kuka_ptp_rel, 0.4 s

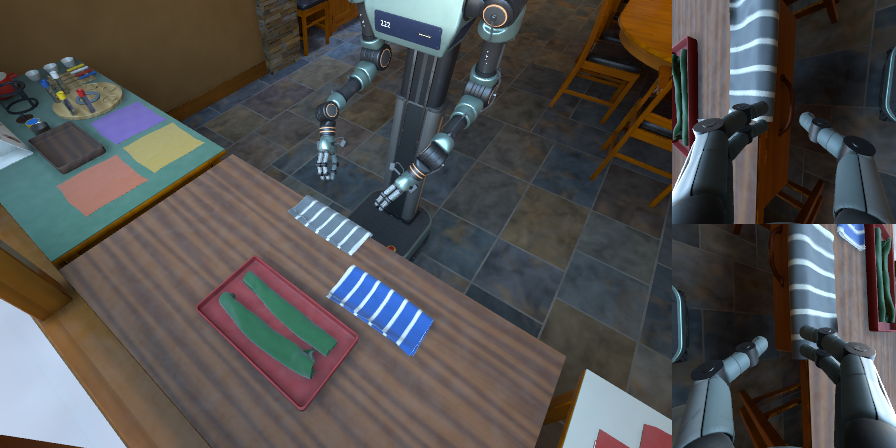R joints -24 -8 102 30 -49 -28, 391 -96 842, 52 44 -73, 81 0 58, 35, tips 0 -27 145, 12 25 146, -12 25 147. L joints -27 -2 106 28 -48 -21, 386 147 843, 54 -36 -76, -81 0 -58, 35, tips 0 26 146, 12 -25 147, -12 -25 147. Torso joints 861. Base. Camera 1106 500 1724, -49 -38 -78, -62 79 0

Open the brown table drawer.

R: PTP_REL {A1 -1.15, A2 -0.89, A3 5.26, A4 -2.14, A5 -3.80, A6 2.12}
R: GRIP(35.0)
L: PTP_REL {A1 -0.14, A2 0.00, A3 0.77, A4 -0.26, A5 -0.55, A6 0.39}
L: GRIP(34.6)
SET_torso({t1 -23.8})
